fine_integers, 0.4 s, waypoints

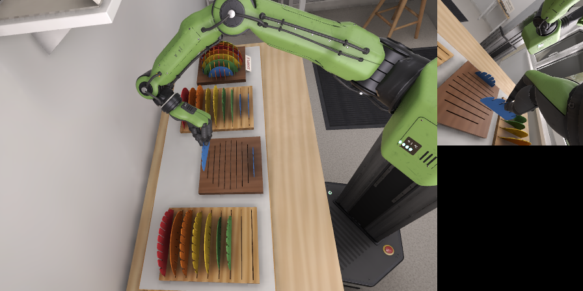R 444 -396 188, 21 35 -91, -70 71 11, 0, tips 15 42 124, 16 55 125, 6 44 67, -10 41 59. Base. Camera 561 39 843, -19 -51 -84, -82 55 -15
44356,-39636,18841,-10301,25883,3621,0,1529,4179,12437,1630,5466,12536,648,4376,6690,-1006,4124,5949,0,0,0

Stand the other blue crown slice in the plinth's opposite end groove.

44164,-42610,20146,-11471,25232,4130,0,1617,4797,12248,1722,4874,12339,643,4369,6670,-1004,4127,5941,-2,0,0
